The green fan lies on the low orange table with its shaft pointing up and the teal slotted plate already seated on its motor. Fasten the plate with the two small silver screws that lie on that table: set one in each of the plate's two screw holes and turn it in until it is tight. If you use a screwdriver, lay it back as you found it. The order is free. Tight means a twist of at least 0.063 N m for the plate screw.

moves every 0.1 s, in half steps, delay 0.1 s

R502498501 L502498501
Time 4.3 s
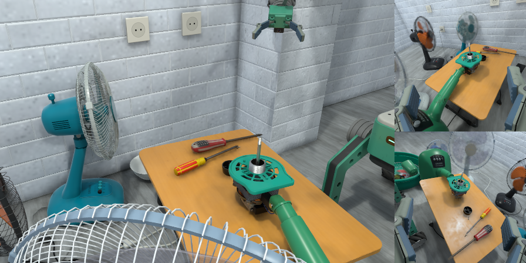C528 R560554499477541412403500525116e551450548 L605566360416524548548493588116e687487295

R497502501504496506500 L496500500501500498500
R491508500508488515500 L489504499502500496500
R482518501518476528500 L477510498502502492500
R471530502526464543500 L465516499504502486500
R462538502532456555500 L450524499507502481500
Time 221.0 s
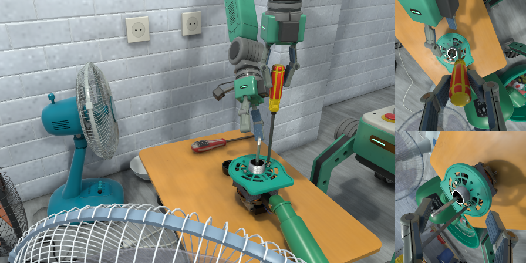C528 R534595427502571430550560563080e536498526 L542558415501600498599499486023e599472362

L500502500500624500500
L501502503500624500500
L501502503500624500500
L504502502500624500500
L504502502500616500500
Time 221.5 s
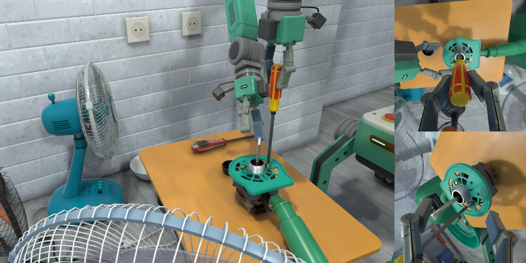C528 R534595427502571430550560563080e536498526 L541558416499600498520498402023e599475361

L502496501500574500500
L503490499500522500500
L501490498500458500500
L501492498500406500500
L502496496500382500500
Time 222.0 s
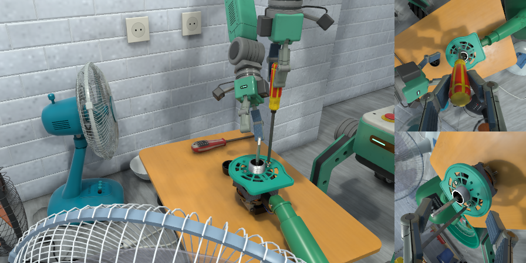C528 R534595426502571430550560563080e536498526 L541557415500600498532498405023e599475361

L503496497499378502500
Re498496495 L503496497499378502500e499488508
L503496497502378501500
L503494497502378501500
L505496498500378500500
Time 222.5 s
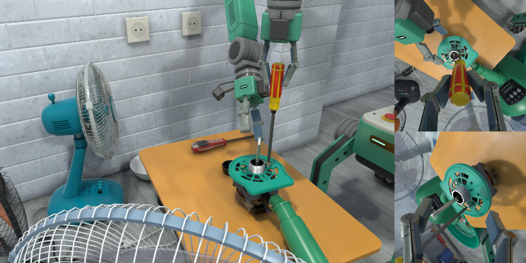C528 R534595427502571430550560563080e536498526 L542557415501600499599499487023e599472361

L505496498499378502500
L505496498499378502500
L504496500502376501500
L504496502500376500500
L504496502500378500500e498482514
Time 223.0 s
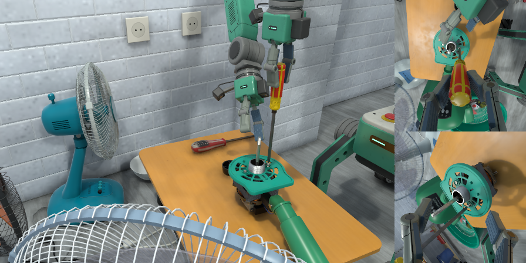C528 R534595426502571430550560563080e536498526 L542557415502600500555499584023e599468362

L504496502499378502500
L504496502499378502500
L504496502500378500500
L504496502502378501500
L501496503499376502500
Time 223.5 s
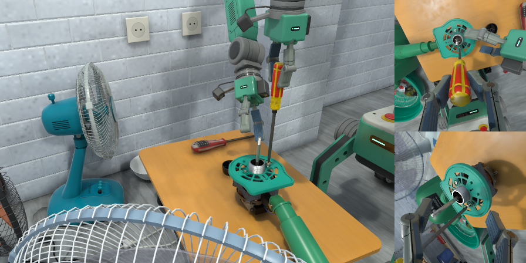C528 R534595426502571430550560563080e536498526 L543557415500600501449499586023e599462365

L501496503499376502500
L501496503500378500500
L502498501502378501500e498480530
L500498500500386500500
L500496500499426502500
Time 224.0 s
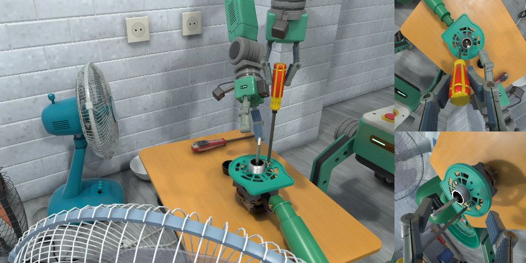C528 R534595426502571430550560563080e536498526 L542557416499600500400499494023e599456372

L500496500
L503496499500496500500
hold
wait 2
L503498499
L503502499
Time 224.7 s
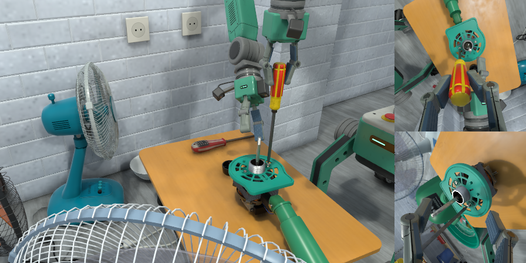C528 R534595427502571430550560563080e536498526 L542557416499600500402499481023e599455373

L503504499502508501500
L503502499502548501500
L504500500500594500500
L503502497500618500500
L503502497501624498500
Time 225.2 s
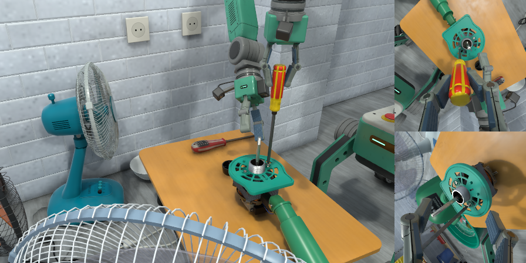C528 R534595426502571430550560563080e536498526 L543558416499600500403499526023e599459369

L503502497501624498500
L503502497501624498500
L503502497501624498500
L502502496501624498500
L502502496501624498500
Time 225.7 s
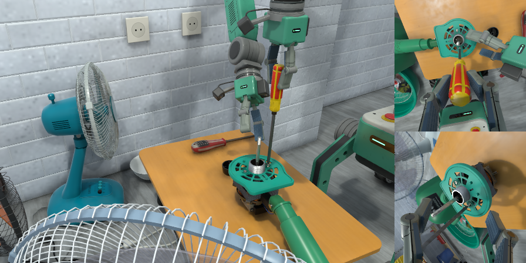C528 R534595427502571430550560563080e536498526 L542558415501600500493500600023e599466364

L502502496501624498500e499522497
L501502498501624498500
L501502498500624500500
L503502499500624500500
L501502498501622498500
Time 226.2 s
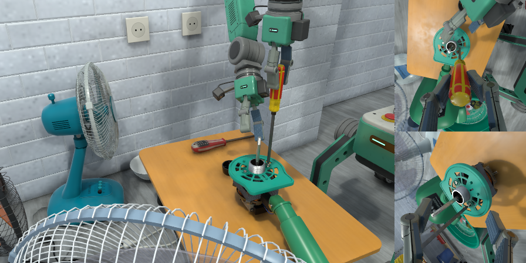C528 R534595427502571430550560563080e536498526 L542558415501600499581499559023e599470362

L500502500500624500500
L500502500500624500500
L501502503500624500500
L501502503500624500500
L502502501500624500500
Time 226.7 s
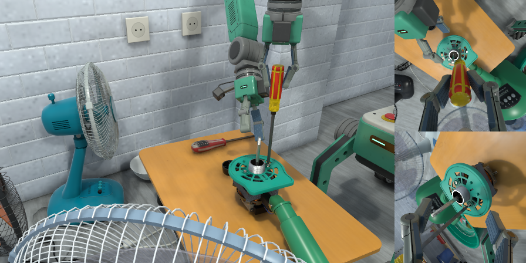C528 R534595427502571430550560563080e536498526 L542558415500600498589499454023e599474361

L502500501500624500500
L502496501500624500500
L504490502500608500500
L502488501500524500500
L503492499500434500500
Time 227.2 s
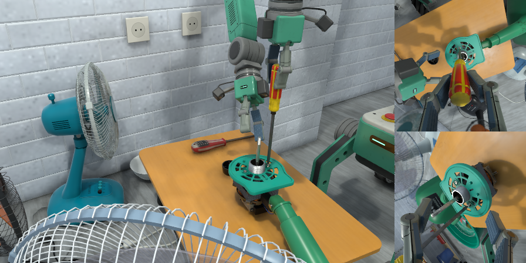C528 R534595426502571430550560563080e536498526 L542557415499600498514499401023e600475360

L503496499500388500500
L502496496499378502500
L502496496499378502500e497490512
L503496497502378501500
L503496497502378501500
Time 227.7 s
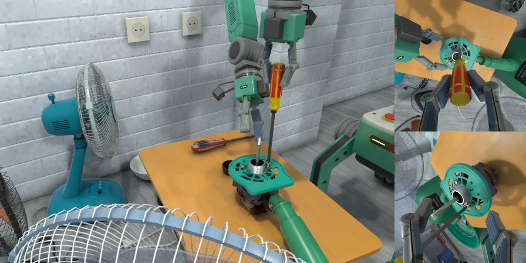C528 R534595426502571430550560563080e536498526 L542557415500600497589499455023e599472362

L505496498500378500500
L504496500500378500500
L504496500499376502500
L504496500499376502500
L504496500500378500500e500482511
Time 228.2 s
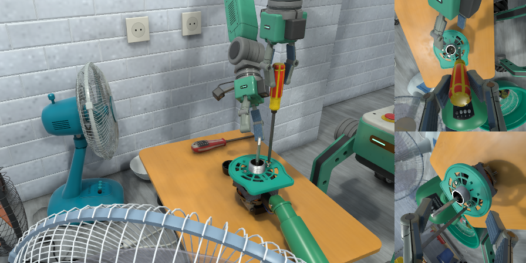C528 R534595426502571430550560563080e536498526 L542557415502600499579499561023e599469362

L504496502502378501500
L504496502501378503500
L504496502499378502500
L502496501500378500500
L503496503500376500500
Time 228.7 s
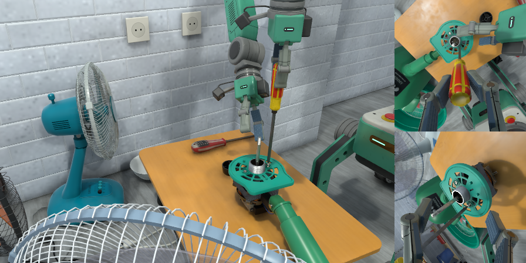C528 R534595426502571430550560563080e536498526 L543557415501600501480499598023e599463365

L503496503500376500500
L502496501500378500500
L500496500499378502500
L500496500499378502500
L501498503499386502500
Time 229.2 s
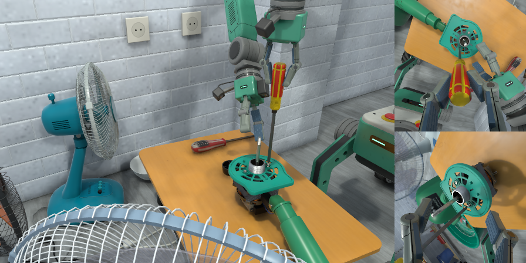C528 R534595426502571430550560563080e536498526 L542557416499600501401499514023e599458370

L500498500502428501500
L502496501502472501500
hold
L503496499
hold
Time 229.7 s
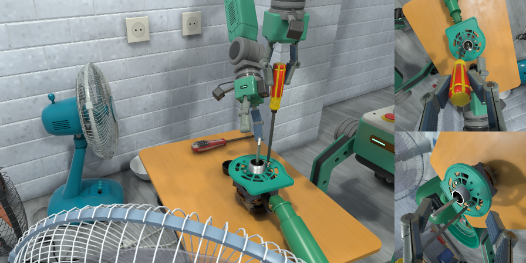C528 R534595427502571430550560563080e536498526 L542557416498600501402499481023e599456372

hold
L502498496
L502500496
L503504499500508500500
L504502500500550500500e496514498
L504500500500594500500
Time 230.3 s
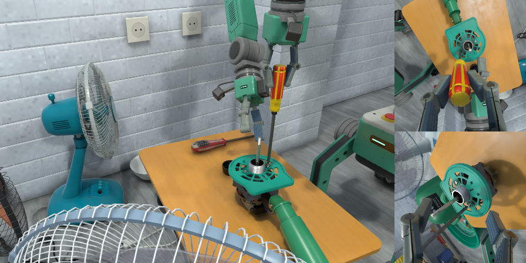C528 R534595427502571430550560563080e536498526 L542558416499600501400499495023e599457371

L503500499500618500500
L503502499500622500500
L503502497500622500500
L503502497500622500500
L503502497501624498500
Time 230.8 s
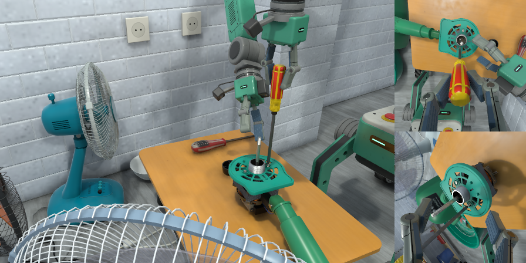C528 R534595427502571430550560563080e536498526 L543558415500600501450499587023e599463365

L502502496501624498500
L502502496501622498500
L503502497500622500500
L501502498500624500500
L501502498501624498500
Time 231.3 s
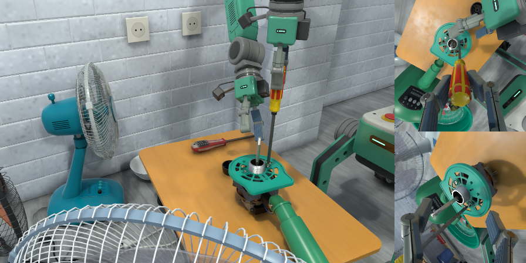C528 R534595427502571430550560563080e536498526 L542558415501600500556500583023e599469362

L501502498499624497500
L503502499500624500500e499512502
L502502501500622500500
L500502500498622499500
L499502502498624499500
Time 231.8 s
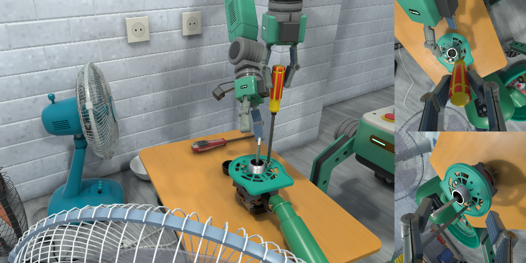C528 R534595427502571430550560563080e536498526 L542558415501600498599499485023e599472362

L502502501500624500500
L502502501500622500500
L502500501500622500500
L502494501498624499500
L504490502498608499500
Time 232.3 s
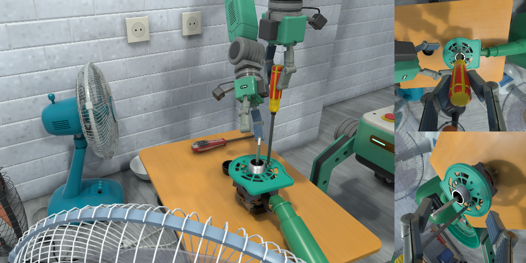C528 R534595427502571430550560563080e536498526 L542558415499600498530499404023e600475360

L502490501500524500500
L503492499500432500500
L502496496500386500500
L503496497499378502500
L503496497501378503500
